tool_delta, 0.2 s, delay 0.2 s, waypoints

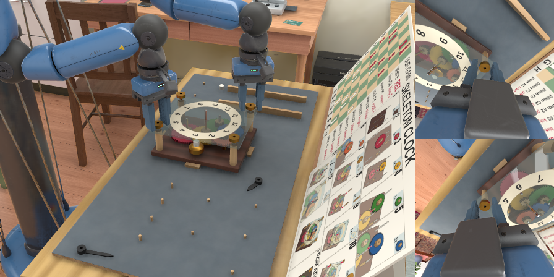R -121 580 929, 1 100 0, 76 -1 65, 32. L 108 581 1013, 0 100 0, 100 0 9, 32. Base. Camera 685, 0 56 83, 100 0 0

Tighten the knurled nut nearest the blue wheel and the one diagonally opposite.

R500500500500500426501 L499501500500500426500 B500500500
